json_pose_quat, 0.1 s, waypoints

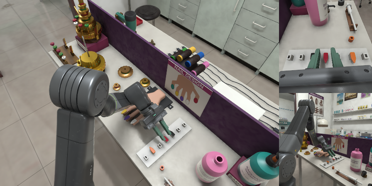R 526 -52 65, -15 -79 -60, -98 19 0, 26. Base. Camera 216 -161 792, 47 37 -80, 59 -81 -3
{"arm": {"position": [0.526, -0.052, 0.065], "rotation": [0.347, 0.568, -0.689, 0.287], "gripper": 0.026}, "base": [0.000, 0.000, 0.000]}

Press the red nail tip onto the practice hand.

{"arm": {"position": [0.526, -0.059, 0.061], "rotation": [0.356, 0.547, -0.706, 0.276]}}
